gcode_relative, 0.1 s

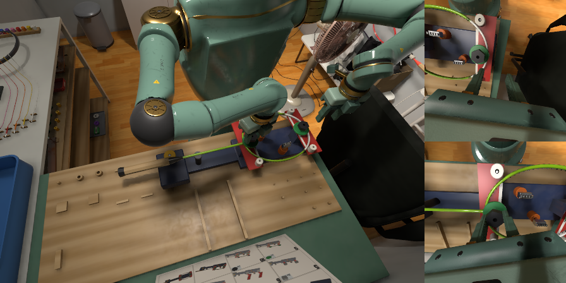R 358 -51 137, 0 0 -100, -16 99 0, 32. L 402 194 193, 0 0 -100, 20 98 0, 47. Base. Camera 631 -325 733, -45 21 -87, 37 93 3

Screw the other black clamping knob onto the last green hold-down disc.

T1 G91 G1 X-0.1 Y0.1 Z-1.5 A0.0 B0.0 C0.0 S22.1
